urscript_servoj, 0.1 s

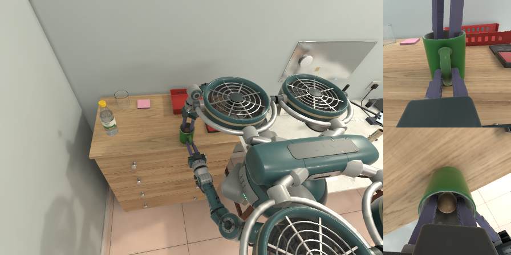R joints 62 98 -60 105 102 -84 136, 265 -398 1024, 12 15 -98, -79 62 0, 30. L joints 52 -18 -96 60 57 3 -2, 258 -334 995, 11 -98 -14, -99 -11 0, 14. Torso joints 603. Camera 416 238 1800, -17 -63 -75, -98 18 8
servoj([1.0816, 1.7111, -1.0416, 1.8394, 1.7815, -1.4574, 2.3770]) # right
rq_move(160) # right
servoj([0.9003, -0.3122, -1.6756, 1.0551, 0.9936, 0.0608, -0.0399]) # left
rq_move(211) # left
set_torso([0.603])

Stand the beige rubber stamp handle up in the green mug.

servoj([1.0667, 1.7134, -1.0636, 1.8476, 1.7703, -1.4198, 2.3740]) # right
rq_move(255) # right
servoj([0.9052, -0.3093, -1.6792, 1.0604, 0.9962, 0.0610, -0.0359]) # left
rq_move(255) # left
